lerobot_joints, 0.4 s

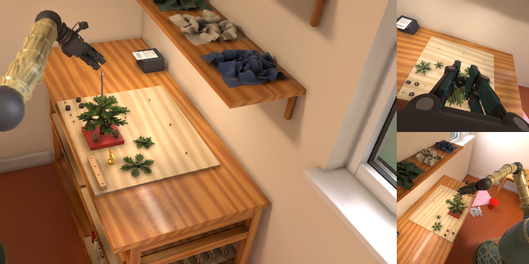R joints 126 25 85 110 -99 -75 -105, 711 103 1194, 68 18 -71, 25 -97 0, 21. Torso joints 514. Camera 700 -1456 2084, 21 77 -61, 98 -18 12
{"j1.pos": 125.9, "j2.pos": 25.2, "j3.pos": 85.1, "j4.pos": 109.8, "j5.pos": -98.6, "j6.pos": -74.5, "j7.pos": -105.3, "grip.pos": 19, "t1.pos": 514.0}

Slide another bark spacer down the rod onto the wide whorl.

{"j1.pos": 124.4, "j2.pos": 25.2, "j3.pos": 84.6, "j4.pos": 108.2, "j5.pos": -99.9, "j6.pos": -73.7, "j7.pos": -106.7, "grip.pos": 0, "t1.pos": 514.7}
